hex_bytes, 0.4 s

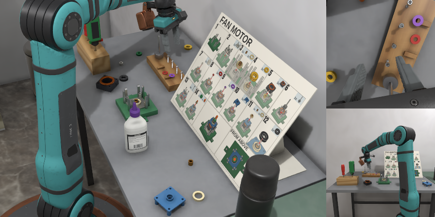R 35 788 1361, 16 98 -7, -59 4 -81, 51. Camera 889, 0 62 78, 100 0 0

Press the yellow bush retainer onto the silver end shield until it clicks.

7293BC9418218C15E68A1
